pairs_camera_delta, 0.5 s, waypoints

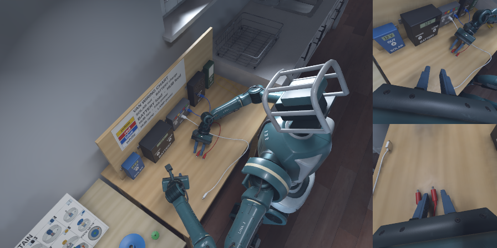R 68 162 1476, -22 93 31, -90 -31 30, 30. L -46 240 1182, -2 -12 99, 99 -11 0, 25. Base. Camera 1314, -7 -58 -81

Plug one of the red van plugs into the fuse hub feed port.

R: position x=+1 y=+2 z=-1 rotation rx=+0.6 ry=-0.1 rz=+0.1 grip=-1 | L: position x=-1 y=+0 z=+0 rotation rx=+0.0 ry=+0.1 rz=+0.0 | base forward=+0 left=+0 turn_left=+0.0
